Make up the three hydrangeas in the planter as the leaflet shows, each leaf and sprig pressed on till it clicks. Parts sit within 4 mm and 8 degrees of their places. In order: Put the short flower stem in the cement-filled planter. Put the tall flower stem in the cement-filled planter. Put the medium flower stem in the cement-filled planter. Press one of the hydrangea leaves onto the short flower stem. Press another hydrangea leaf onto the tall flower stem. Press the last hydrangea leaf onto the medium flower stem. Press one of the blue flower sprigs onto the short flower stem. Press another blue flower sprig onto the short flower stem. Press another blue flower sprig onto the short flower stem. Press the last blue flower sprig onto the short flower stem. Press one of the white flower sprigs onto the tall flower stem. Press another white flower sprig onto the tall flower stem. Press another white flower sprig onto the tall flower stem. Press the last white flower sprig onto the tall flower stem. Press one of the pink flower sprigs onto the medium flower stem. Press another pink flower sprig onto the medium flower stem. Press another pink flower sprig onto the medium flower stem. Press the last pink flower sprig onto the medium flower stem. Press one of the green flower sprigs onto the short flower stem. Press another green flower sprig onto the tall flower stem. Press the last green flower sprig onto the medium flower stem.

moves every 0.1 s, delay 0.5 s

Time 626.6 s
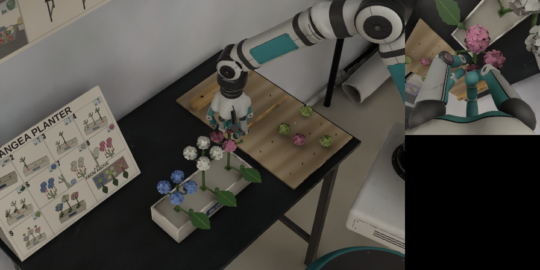C549 R524840541500600501436500577034t500476647i488506621m517523647r512482597l476493647e598715509

hold
Ri499500500m501503499l497499499
Ri499500500
Ri500500499m500504500
Ri500500499m500501500l496499501
Rm500499500l497499501
Ri499500499l498499501
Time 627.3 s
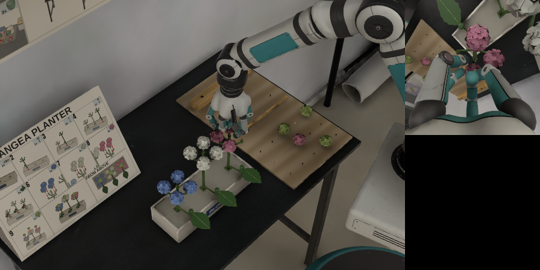C549 R524839541500600500436500577035t500476647i489506623m518523647r513482598l476493646e599714509

hold
hold
hold
R501488500
R502477501
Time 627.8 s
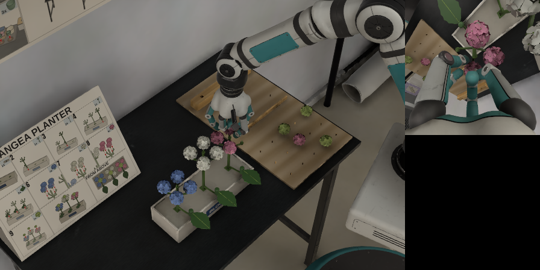C549 R524839541500600500436500577036t500476647i490506624m518526647r513482598l471491646e599714509

R507470503
R515473506
R524487510499496500500
R532504514499492500500
R537517516500491500500
R539524517500492500500
R541526517500492500500
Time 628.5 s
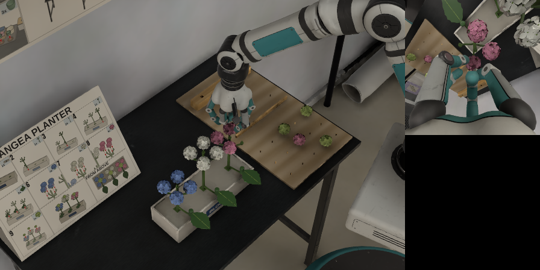C549 R525831542500600500436500577036t500476647i490506624m518525647r513482598l471491647e603712507

R541527517501492499500
R541527517501492499500
R541527517500492500500
R541527517500492500500
R540527517501492500500
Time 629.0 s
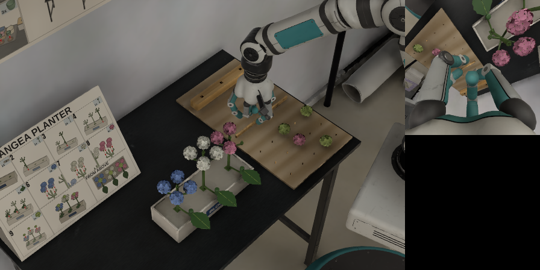C549 R542834548500600499428500569036t500476647i490506624m518525647r513482598l471491647e611709508

R539527516501491500500
R537528515500491500500
R529529512500494500500
R520531508
R511528504
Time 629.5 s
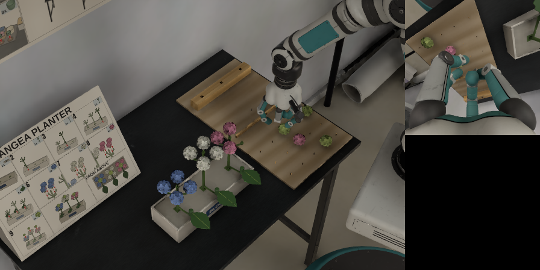C549 R563849557500600499418500557036t500476647i490506624m518525647r513482598l471491647e613709514

R505524501
R502514500
hold
hold
hold
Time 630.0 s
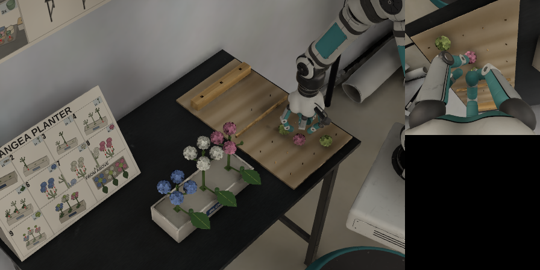C549 R580865564500600499412500547036t500476647i490506624m518525647r513482598l471491647e612714526

R500508500
R499516501501499500500
R500518500
R500515500500500500500
R501509499
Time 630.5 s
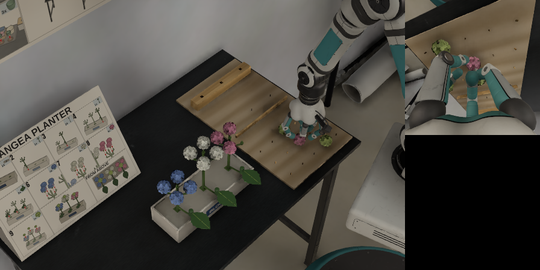C549 R581872564500600500412500547036t500476647i490506624m518525647r513482598l471491647e609717530

hold
hold
hold
Rm498497500l503500501
hold
